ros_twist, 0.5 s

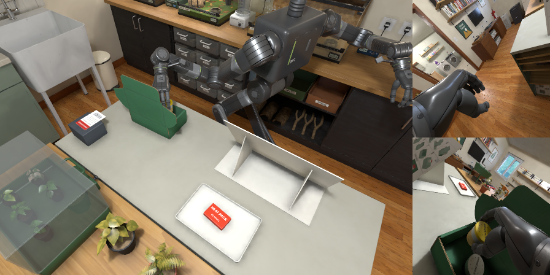R -198 -537 936, 29 -14 -95, 77 -55 32, 48, tips 15 15 124, 24 77 125, 6 78 125, -10 43 56, -22 41 51. L 471 242 985, 22 -13 -97, -83 49 -26, 30, tips 15 -25 124, 21 -69 125, 4 -70 125, -12 -70 121, -28 -72 110. Base. Camera 568 -941 1660, -51 43 -75, 63 77 1

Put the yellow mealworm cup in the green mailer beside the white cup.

right_twist: {linear: {x: 0.002, y: 0.000, z: -0.156}, angular: {x: 0.00, y: 0.00, z: 0.00}}
right_gripper: {position: 0.033}
right_thumb: {thumb_x: 0.000, thumb_y: 0.000, thumb_z: 0.000}
right_index: {index_x: 0.000, index_y: 0.000, index_z: 0.000}
right_middle: {middle_x: 0.000, middle_y: 0.000, middle_z: 0.000}
right_ring: {ring_x: 0.000, ring_y: 0.000, ring_z: 0.000}
right_little: {little_x: 0.000, little_y: 0.000, little_z: 0.000}
left_twist: {linear: {x: 0.000, y: 0.000, z: 0.000}, angular: {x: 0.00, y: 0.00, z: 0.00}}
left_gripper: {position: 0.030}
left_thumb: {thumb_x: 0.000, thumb_y: 0.000, thumb_z: 0.000}
left_index: {index_x: 0.000, index_y: 0.000, index_z: 0.000}
left_middle: {middle_x: 0.000, middle_y: 0.000, middle_z: 0.000}
left_ring: {ring_x: 0.000, ring_y: 0.000, ring_z: 0.000}
left_little: {little_x: 0.000, little_y: 0.000, little_z: 0.000}
cmd_vel: {linear: {x: 0.000, y: 0.000}, angular: {z: 0.000}}
